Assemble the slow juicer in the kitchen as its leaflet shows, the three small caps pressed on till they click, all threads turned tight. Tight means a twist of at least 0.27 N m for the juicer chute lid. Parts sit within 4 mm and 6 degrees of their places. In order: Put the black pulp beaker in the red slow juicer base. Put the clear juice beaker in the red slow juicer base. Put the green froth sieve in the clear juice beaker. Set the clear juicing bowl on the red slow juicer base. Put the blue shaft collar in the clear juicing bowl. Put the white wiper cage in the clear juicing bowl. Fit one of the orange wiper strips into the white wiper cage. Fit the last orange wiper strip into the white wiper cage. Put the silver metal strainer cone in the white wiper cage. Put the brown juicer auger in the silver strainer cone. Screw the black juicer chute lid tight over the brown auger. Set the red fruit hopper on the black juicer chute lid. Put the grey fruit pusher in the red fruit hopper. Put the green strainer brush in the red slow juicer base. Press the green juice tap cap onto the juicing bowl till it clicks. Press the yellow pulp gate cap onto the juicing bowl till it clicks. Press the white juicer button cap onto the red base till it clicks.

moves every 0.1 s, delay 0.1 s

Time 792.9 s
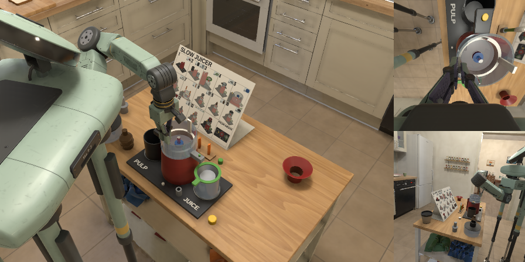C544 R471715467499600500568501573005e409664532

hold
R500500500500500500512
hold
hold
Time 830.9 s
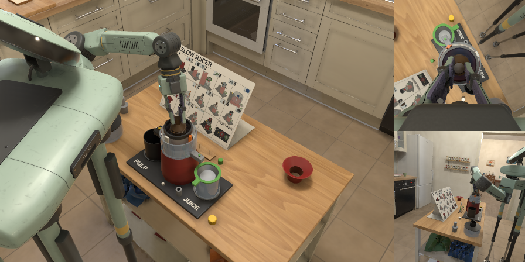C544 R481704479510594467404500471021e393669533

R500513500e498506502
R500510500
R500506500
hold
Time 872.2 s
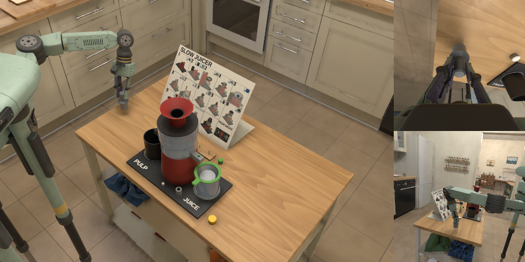C544 R416746566487594469592500461025e339683555

R523464466499487500500
R524464466499487500500
R524464465499487500500
R524463465499487500500e511476492
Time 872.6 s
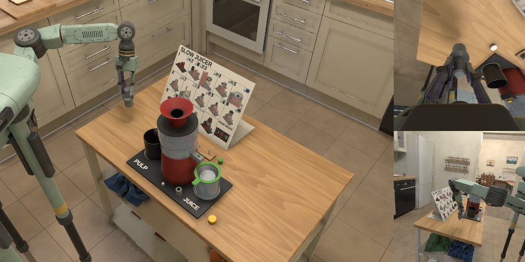C544 R425731553492594467598500479025e342675553

R523465466499488500500e512484495
R524465466500488500500e513491497
R524465466500487499500e515497499
R524464465500487499500e517496498
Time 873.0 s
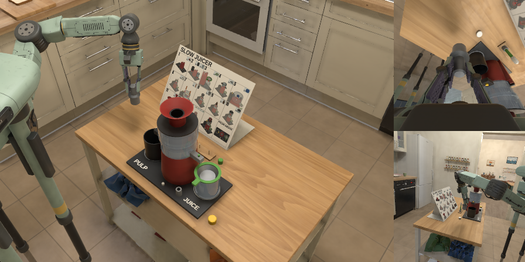C544 R436716538498594466600501497025e347667551

R524464466499487500500e520497498
R524465466499487500500e522493496
R524465465499487500500e524494495
R524464465500487500500e526494494
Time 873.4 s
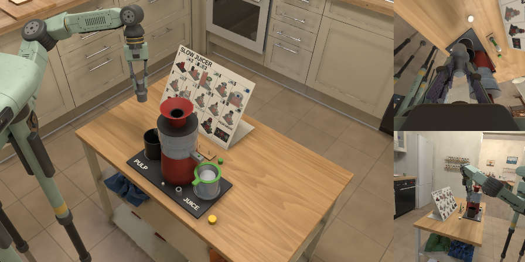C544 R446701524505594467599500516025e355665550

R524464466500487500500e530496493
R524464466500487499500e529491490
R523465466500487499500e530491488
R524464465500487499500e531487484
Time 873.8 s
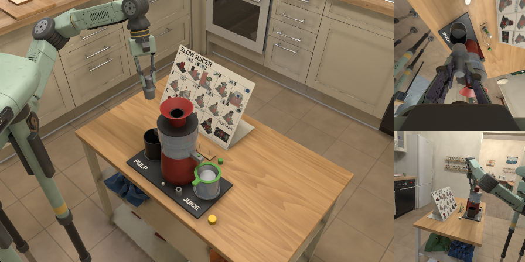C544 R456686510511594468594500534025e367662547

R524465466500488500500e533489482
R524466466500487500500e535491481
R526469464500486499500e535490478
R527476463500485499500e533491476
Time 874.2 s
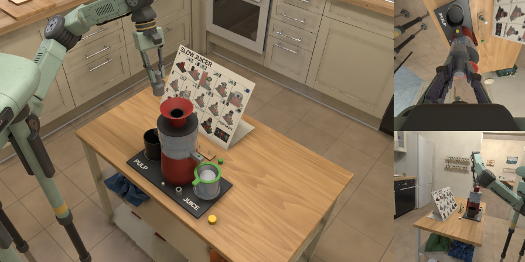C544 R466671496517594471586500551025e381658540

R528491463500484499500e531497479
R527507467500484499500e527505485
R520516478499488500500e521511493
R512516488499493500500e512512499
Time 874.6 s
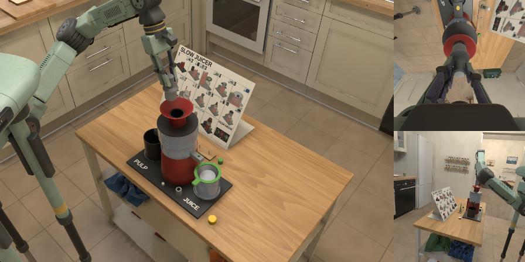C544 R477666481523594476573500569025e394656531

R505510495500497499500e505506501
R502504498500499499500
R500500500
hold
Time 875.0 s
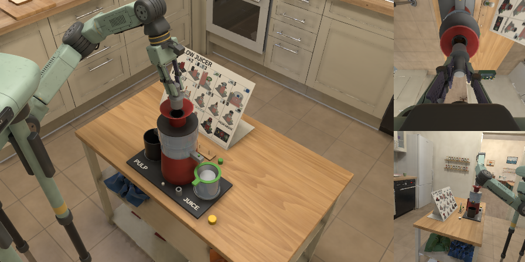C544 R481671478525594477568500573025e398659531

R500501501
R499507501
R499514501
R500518501
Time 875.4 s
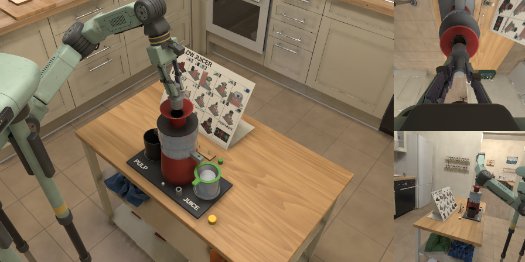C544 R481672478525594477568500573025e397659531

R500518501
R500514500
R500512500
R500512500
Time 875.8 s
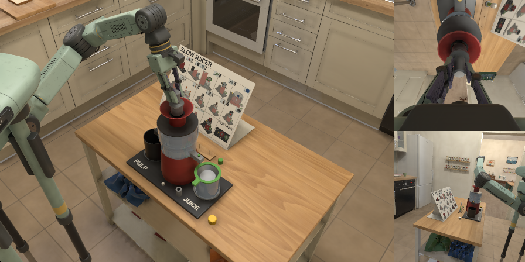C544 R481679478525594477568500573025e397663534

R500515501
R500515501
R500514500
R499512499
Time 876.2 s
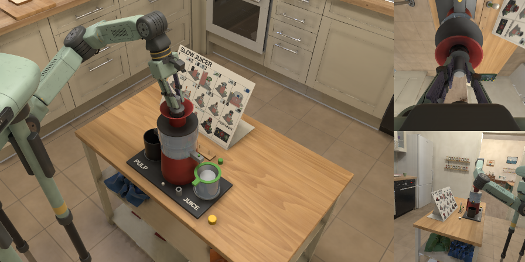C544 R481684479525594477568500573025e396666536

R499510500
R500506500
hold
hold
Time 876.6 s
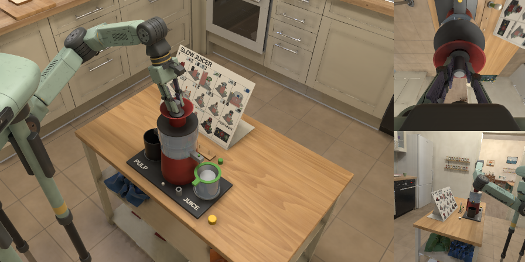C544 R480688478525594477568500573025e395668537

R501501500500500500511
hold
hold
hold
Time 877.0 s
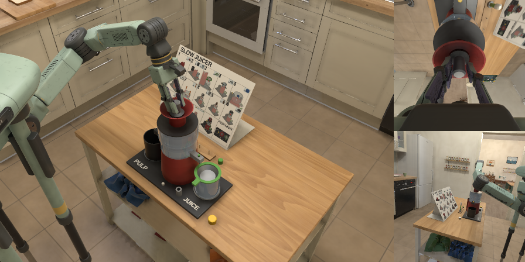C544 R481689478525594477568500573035e396668537

hold
hold
R500492500
R500482500
R500471500
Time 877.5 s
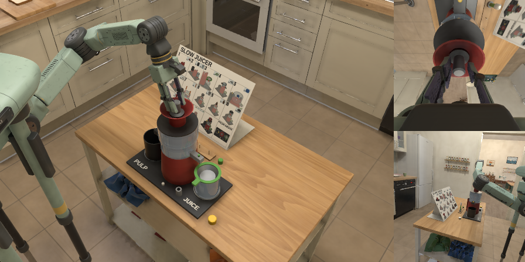C544 R481686479525594477568500573036e396667537

R500469502500498500496
R504476516499493499500
R508491532498488498500
R512505546498485498500
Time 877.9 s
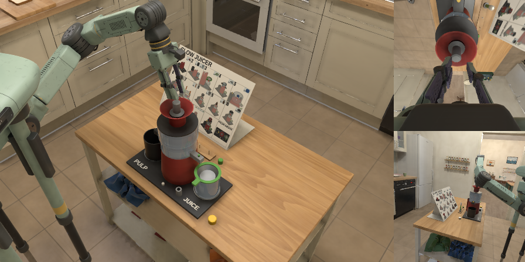C544 R482676482527594478563500577032e396661534

R514515550498485497500
R514522549498485497500e486517517
R512528547499485497500e486519517
R511535541499484497500
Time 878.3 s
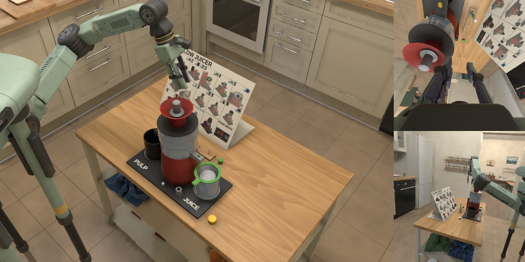C544 R487682503535592481545501589032e389666540

R509542535499484496500
R506548523500484496500
R504554515500484496500
R502555507500485497500
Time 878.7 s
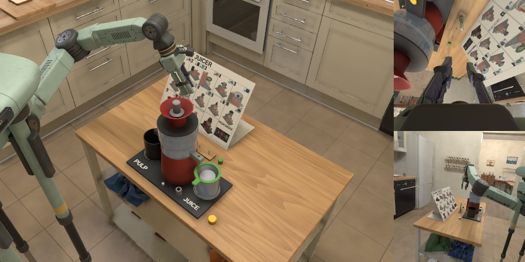C544 R490698515542590488526500596032e383674547

R500555503499486497500
R500554501499487497500e491522509
R500550500500488497500e495522507
R500539500500491498500e498516504
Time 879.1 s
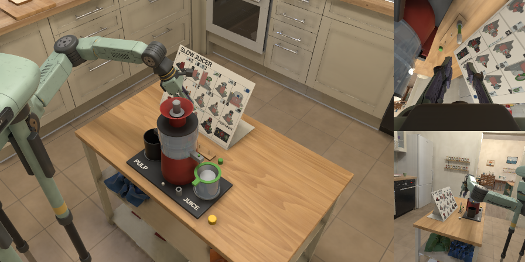C544 R490723517548588498504500600032e378682551

R499526500500494499500
R499512501500497499500
R500504500
hold
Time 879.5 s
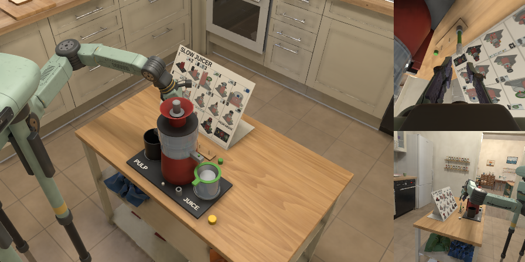C544 R490733517550587502496500600032e377687552

hold
R500506500
R500512500
R500519500
R500522500
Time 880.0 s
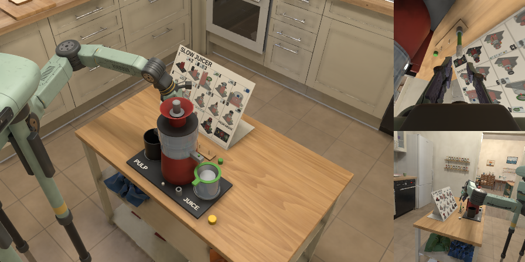C544 R490735517550587502496500600032e377688552

R499523500
R499520500
R500515500
R500511500
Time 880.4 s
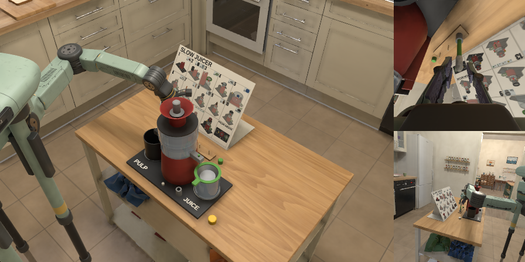C544 R490744517550587502496500600032e377693553

R500506500
hold
hold
R500500500500499500478
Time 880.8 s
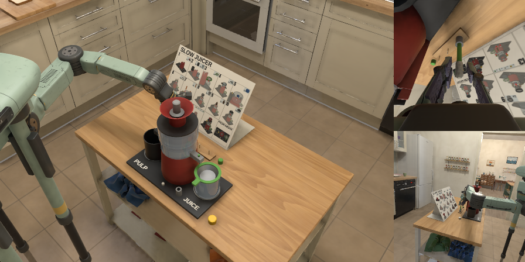C544 R490747517550587502496500600032e377694553

hold
hold
hold
hold
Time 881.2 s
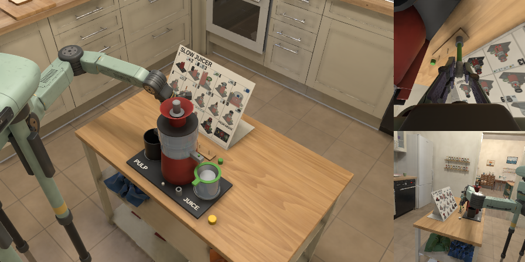C544 R490747517550587502496500600016e377694553

hold
hold
R500499500500500500495
R500499500500500500504
R500500500
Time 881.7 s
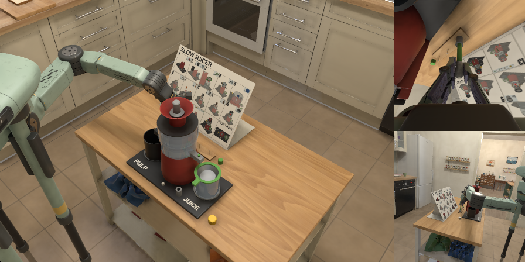C544 R490747517550587502496500600015e377694553

hold
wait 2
R500492500
R500483500
R498475500
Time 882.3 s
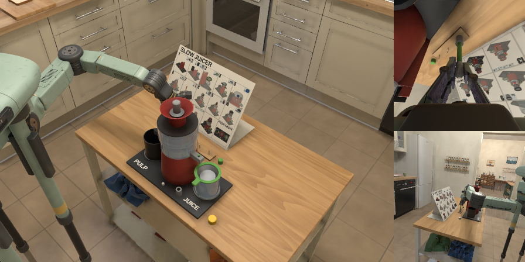C544 R490746517550587502496500600015e377694553

R494470500500498500500
R487461500500496501500
R482453499500494500500
R478449499500493500500
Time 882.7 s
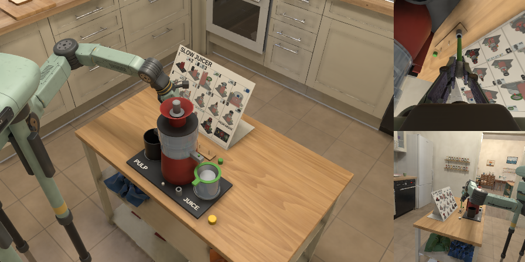C544 R488734517550587504493500600015e375687553

R476448499500492500500
R472450495500491501500
R468456489500491501500
R462467479500491501500e483476495
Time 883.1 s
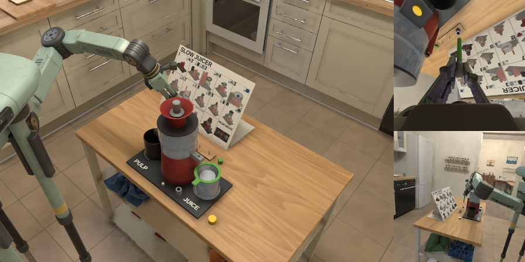C544 R478713516550586509482500598015e368675552

R458480472500490501500e490492499
R457494466500490501500e494498501
R458503464500491501500e496494499
R459510461500492501500e504496498
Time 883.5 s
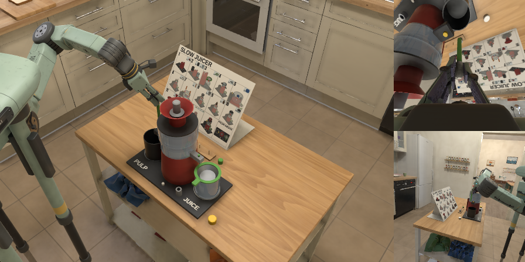C544 R459703503548586517467500594015e363669551

R463512458500492501500e516499497
R474514453499491501500e529489489
R485514448499490501500e547485480
R502514446500490501500e563487472
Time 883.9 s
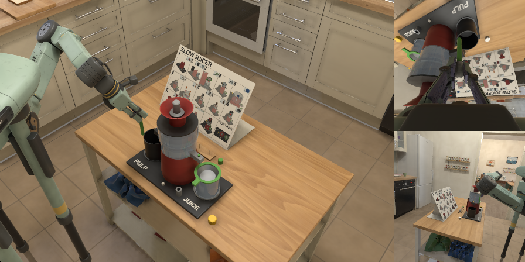C544 R446708485545586522456500590015e368666548

R517513449500491500500e567490464
R528511452500492500500e568499460
R532510455499493500500e560503458
R534511456499493500500e551501456
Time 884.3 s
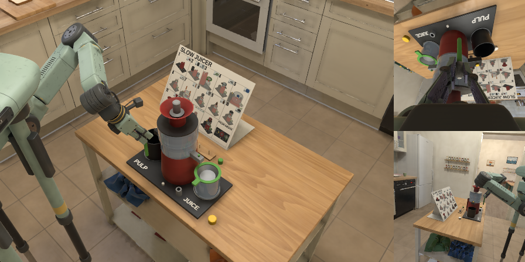C544 R454713464541587528445499583015e395662534

R536513458500492499500e544499453
R537520464500491499500e539505456
R537529473499491499500
R534538487499492499500
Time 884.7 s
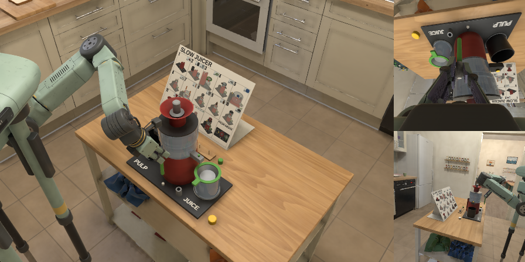C544 R467718450537587533436498577015e415663515

R529540499499493499500
R520534507499494499500
R512523508499496499500
R506512506
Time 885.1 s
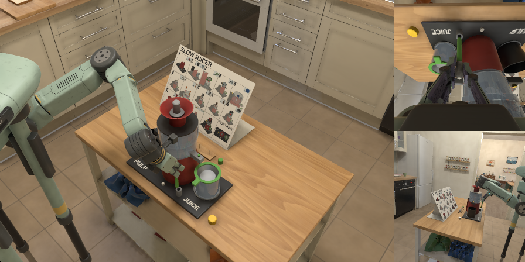C544 R479734448534587537427499568015e424670508

R502504503
hold
hold
R499505500
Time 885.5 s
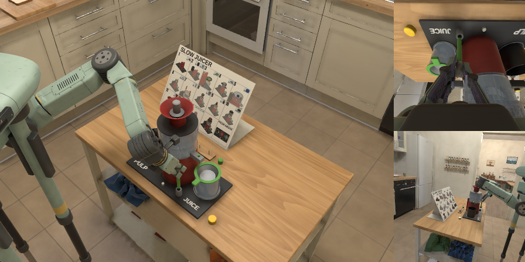C544 R480736449534587537427500568015e424672509

R499509501
R499512501
R500512500
R500514500
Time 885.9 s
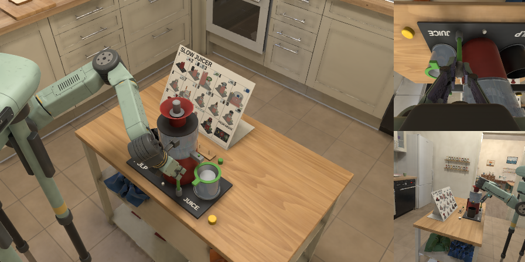C544 R480739449534587537426500568015e424673509

R500516500
R500515500
R500511500
R500506500
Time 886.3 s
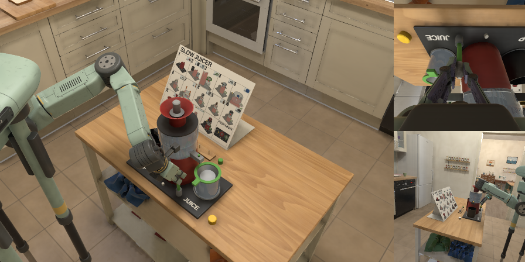C544 R480745449534587537426500568015e425676509

hold
hold
R500501500500500500511
hold
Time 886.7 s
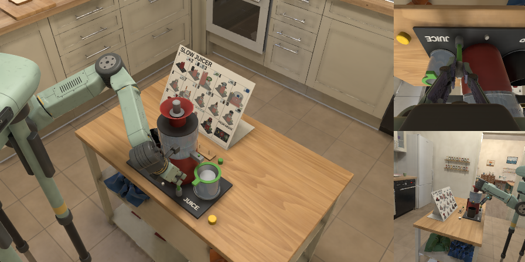C544 R480746449534587537427500568015e426676509

hold
hold
hold
hold
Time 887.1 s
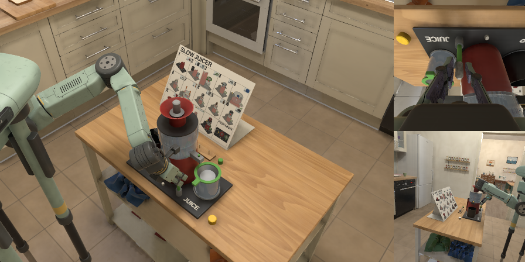C544 R480747449534587537427500568026e426677509

hold
hold
R500499500
R500492500
R500483500
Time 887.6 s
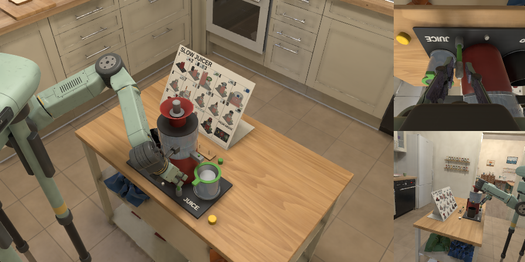C544 R480746449534587537427500568026e426677509

R500473500
R501466500500499501511
R504463499498497503500
R511462499495493504500
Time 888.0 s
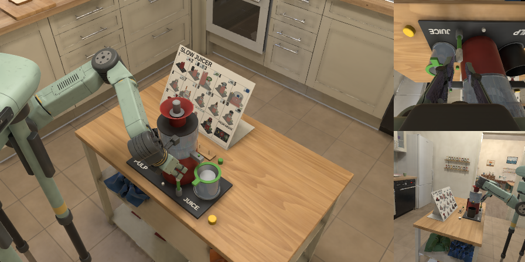C544 R480735449533587537426500567028e424672509

R525470498493489506500
R540480497491487507500
R550490496490487507500
R553496497490487506500
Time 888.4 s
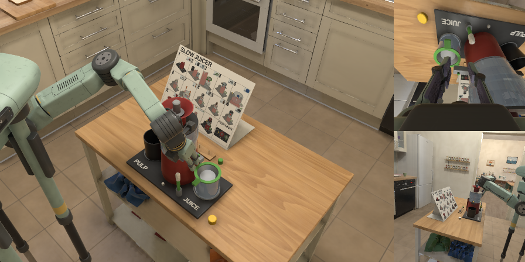C544 R492723448519593531416499555037e426670504

R553499499490488505500
R553500502490487504500
R546501511490487504500
R537501521489487503500
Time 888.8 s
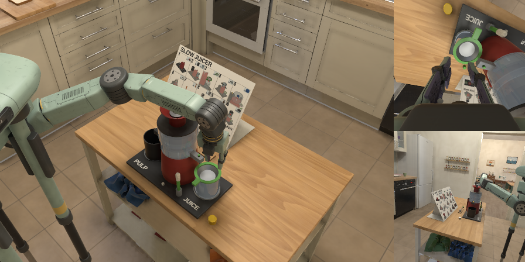C544 R512723448507598520409499541037e434676487

R526501535488486502500
R515501544488486502500
R505501551489486501500
R499501554489487501500
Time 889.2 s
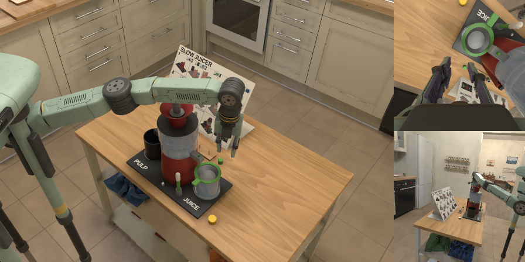C544 R522723463499600502402499520037e436680479

R496506554489487501500
R496514548488487501500
R497525538488486500500
R497535530487485500500
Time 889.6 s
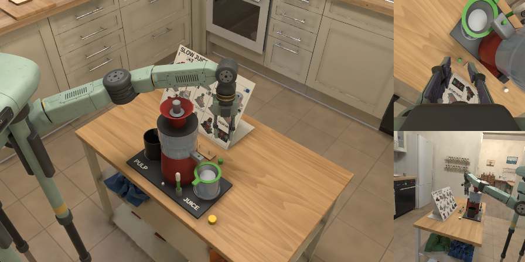C544 R521727484499599485400500501037e433683495

R498545518487486499500
R499551509488487498500
R500553503489488498500
R500549500490489498500
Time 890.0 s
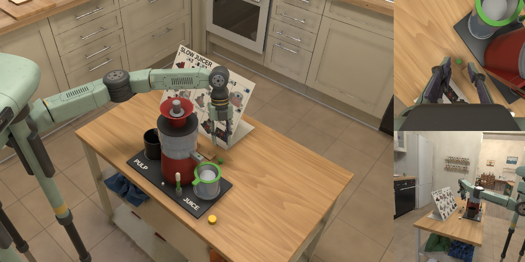C544 R520746491506595468402500481037e427695512

R500538499492492498500
R500527500495494498500
R501513500497497499500
hold
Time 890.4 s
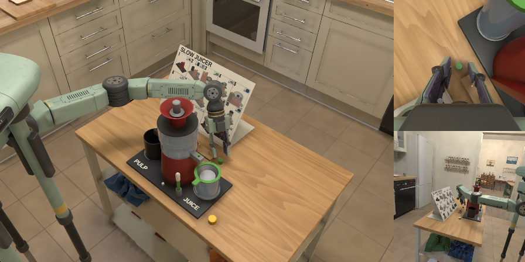C544 R520760491512591460404500471037e423707520

hold
hold
R500505500
R500510500
R500515500
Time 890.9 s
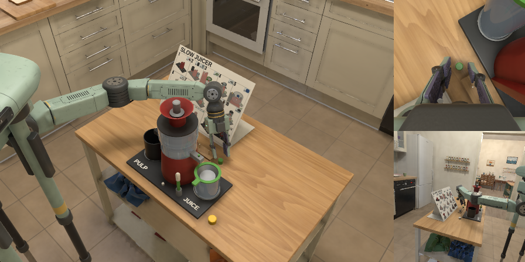C544 R520761491512591459405500470037e422708520

R500515501
R499513501
R499509500
R500505500
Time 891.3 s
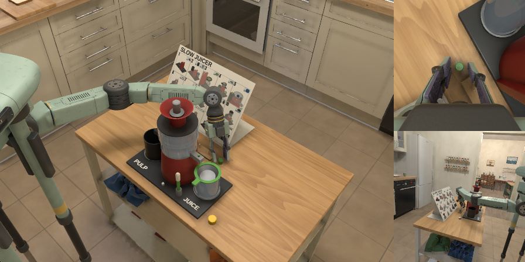C544 R520767491512591459404499470037e422711520

hold
hold
R500500499500500500474
hold
